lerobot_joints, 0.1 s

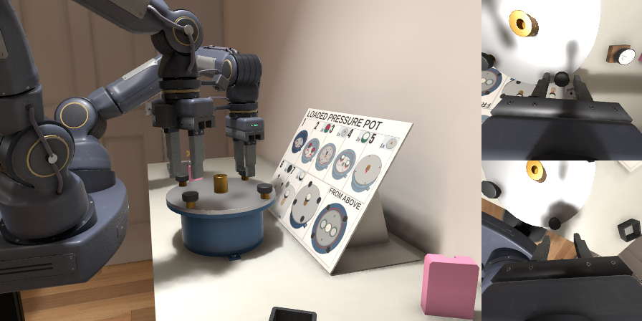R joints -44 -2 -36 124 -24 62 164, 315 -228 182, 1 0 -100, 60 -80 0, 47. L joints -4 60 54 84 -59 81 -97, 457 -53 130, 0 0 -100, -21 98 0, 47. Torso joints 465. Base. Camera 288 -844 327, 19 96 -21, 98 -20 -3
{"right_j1.pos": -44.3, "right_j2.pos": -1.7, "right_j3.pos": -36.2, "right_j4.pos": 124.3, "right_j5.pos": -23.8, "right_j6.pos": 61.7, "right_j7.pos": 163.6, "right_grip.pos": 43, "left_j1.pos": -4.0, "left_j2.pos": 60.4, "left_j3.pos": 53.7, "left_j4.pos": 83.9, "left_j5.pos": -59.5, "left_j6.pos": 81.2, "left_j7.pos": -96.9, "left_grip.pos": 43, "t1.pos": 465.2, "forward.pos": 0.0, "left.pos": 0.0, "turn_left.pos": 0.0}

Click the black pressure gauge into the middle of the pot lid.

{"right_j1.pos": -41.6, "right_j2.pos": -7.8, "right_j3.pos": -38.4, "right_j4.pos": 123.6, "right_j5.pos": -27.4, "right_j6.pos": 66.0, "right_j7.pos": 148.8, "right_grip.pos": 43, "left_j1.pos": -5.9, "left_j2.pos": 58.4, "left_j3.pos": 49.6, "left_j4.pos": 83.9, "left_j5.pos": -56.4, "left_j6.pos": 78.9, "left_j7.pos": -75.6, "left_grip.pos": 43, "t1.pos": 465.2, "forward.pos": -0.1, "left.pos": -0.1, "turn_left.pos": 0.0}
